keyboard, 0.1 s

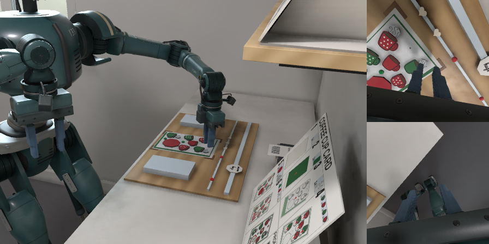R -281 368 695, -1 100 0, -78 -1 -63, 45. L 101 534 1085, -1 100 0, 38 0 -92, 19. Base. Camera 588, 1 39 92, 100 -3 0

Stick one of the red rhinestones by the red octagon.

L> d11 f3 s10 q1
